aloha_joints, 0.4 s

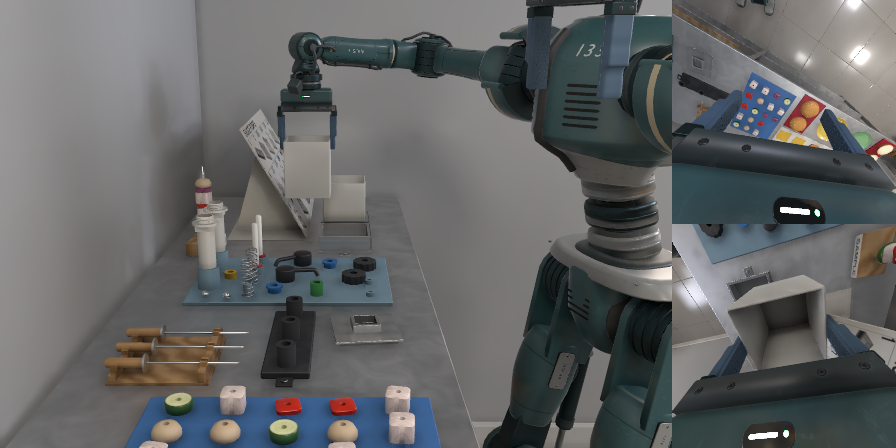R joints 110 80 -105 89 -87 95 -65, 417 -509 1106, -1 -1 -100, 96 -29 -1, 100. L joints 149 67 -116 106 119 -112 39, 351 347 1294, 0 0 -100, 0 100 0, 110. Torso joints 493. Base. Camera 763 942 1341, -26 -93 -27, -96 27 0
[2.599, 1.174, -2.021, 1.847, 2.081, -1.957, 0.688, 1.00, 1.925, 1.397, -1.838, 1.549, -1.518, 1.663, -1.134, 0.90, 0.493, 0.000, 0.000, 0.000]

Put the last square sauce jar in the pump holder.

[2.599, 1.175, -2.021, 1.847, 2.080, -1.957, 0.688, 1.00, 1.903, 1.403, -1.845, 1.549, -1.524, 1.635, -1.139, 0.85, 0.493, 0.000, 0.000, 0.000]
